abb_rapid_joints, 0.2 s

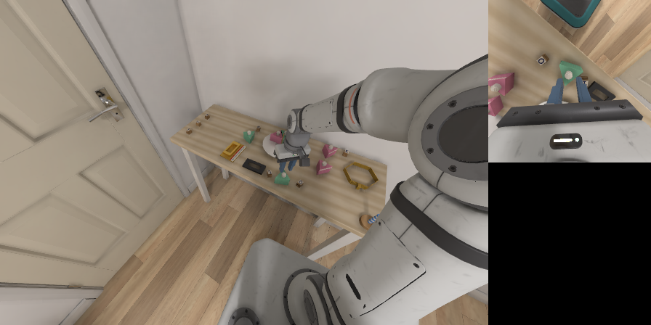R joints -31 9 123 0 48 -8, 405 211 900, 1 1 -100, -63 78 0, 25. Torso joints 383. Base. Camera -9 184 1408, 56 28 -78, 45 -89 0
MoveAbsJ [-31.3,9.2,122.7,0.4,47.6,-7.7], vmax, fine, tool0;
g_MoveTo 25.1;
Set_torso [383.0];
Set_base [0.0,0.0,0.0];

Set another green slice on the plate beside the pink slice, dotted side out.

MoveAbsJ [-31.2,11.0,123.6,0.4,44.9,-7.8], vmax, fine, tool0;
g_MoveTo 34.1;
Set_base [-0.2,0.0,0.0];
